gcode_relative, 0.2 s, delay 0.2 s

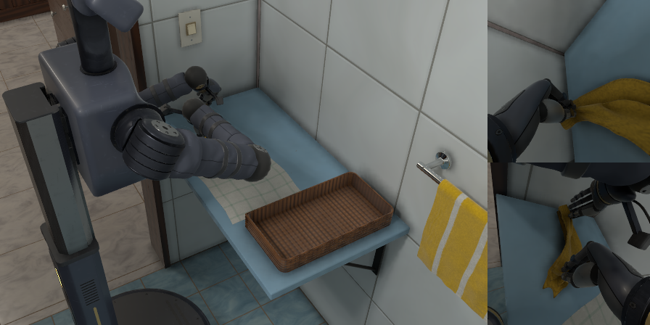R 403 207 46, 0 0 -100, 73 68 0, 0, tips 15 38 125, 22 51 126, 4 50 125, -13 47 122, -28 49 110. L 503 376 58, -13 38 -92, -95 -32 0, 0, tips 15 -39 126, 22 -51 126, 4 -49 127, -13 -47 122, -28 -49 109. Base. Camera -235 -1061 1152, 40 65 -65, 85 -53 0

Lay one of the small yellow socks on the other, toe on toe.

T1 G91 G1 X1.4 Y0.6 Z-5.8
T2 G91 G1 X1.1 Y0.2 Z-4.9 A0.0 B-0.2 C0.0 S0.0
